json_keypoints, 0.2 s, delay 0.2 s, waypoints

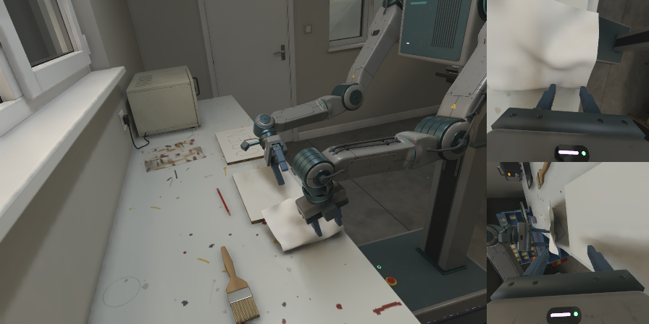R 693 90 78, 0 87 -50, 0 -50 -87, 76. L 657 331 46, -26 -16 -95, -96 -5 27, 47. Camera 949 892 565, -15 -88 -45, -97 22 -11
{"right": {"points": [693.0, -13.7, 138.2, 693.1, 114.3, 119.7, 693.0, 66.1, 36.5]}, "left": {"points": [689.0, 349.8, 160.5, 625.1, 329.5, 55.5, 689.6, 332.6, 37.1]}}

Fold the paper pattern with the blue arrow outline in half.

{"right": {"points": [693.4, -13.9, 138.2, 693.4, 114.0, 119.3, 693.2, 65.6, 36.2]}, "left": {"points": [694.8, 356.9, 145.7, 626.8, 342.6, 42.3, 690.9, 339.3, 22.4]}}
